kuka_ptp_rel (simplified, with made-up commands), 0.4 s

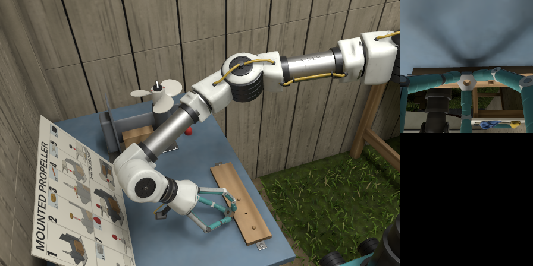R joints 89 26 -110 47 -61 111 -37, 513 -188 803, -71 4 -70, -40 -85 36, 19, tips 0 -15 198, 14 8 199, -14 8 199. Torso joints 276. Base. Camera 729 330 1583, -21 -72 -66, -95 32 -5

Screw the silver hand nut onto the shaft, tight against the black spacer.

PTP_REL {A1 12.46, A2 6.01, A3 -4.09, A4 11.82, A5 -3.75, A6 -0.44, A7 -7.72}
GRIP(16.5)
